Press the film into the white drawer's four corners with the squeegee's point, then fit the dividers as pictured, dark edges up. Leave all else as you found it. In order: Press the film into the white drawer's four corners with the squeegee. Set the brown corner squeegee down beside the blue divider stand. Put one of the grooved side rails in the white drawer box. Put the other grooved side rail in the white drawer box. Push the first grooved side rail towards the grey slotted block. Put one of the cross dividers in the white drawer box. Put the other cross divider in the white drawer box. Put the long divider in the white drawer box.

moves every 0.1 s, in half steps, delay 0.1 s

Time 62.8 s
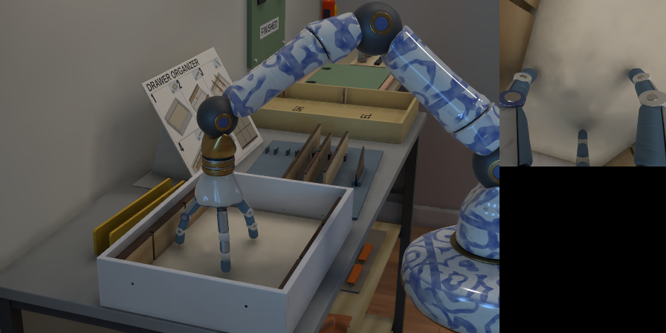C521 R487659572501600500594499466142t500418646i571541646m429541647e556561595

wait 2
R500488500t500504500i497498500m503499500
R500470500t500509500i492496500m507496500
R500446500t500512500i490494500m510494500
R501426502500502500500t500511501i490494500m510494500
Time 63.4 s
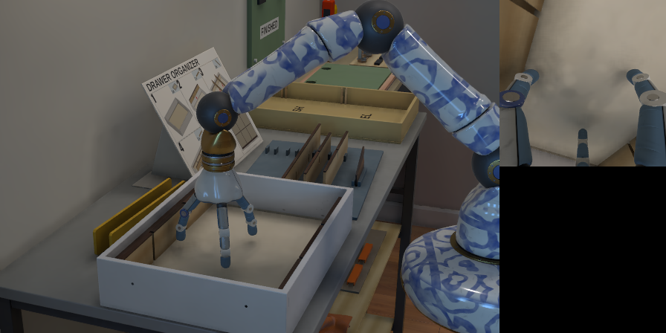C521 R487654572501600500594499466134t500425646i565538647m435538647e558559594

R506414511500508500500t500508501i490494500m509495500
R515416522500518500500t500505500i490494500m509495500
R527436545499536498500t500504500i490494500m510495500
R539464566499556498500t500505500i490494500m510494500
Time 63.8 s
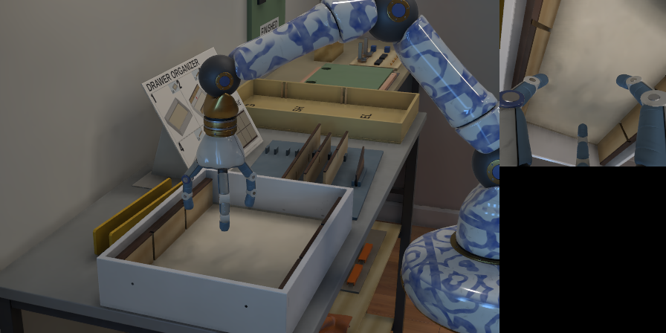C521 R489637576500600500590500457108t500436647i552530647m446531647e566552594

R552488590502574499500t500507500i490494500m510494500
R563504602502586499500t500508500i490494500m510494500
R568512609499594498500t500509500i490494500m510494500
R567514612499594498500t500509500i490494500m510494500
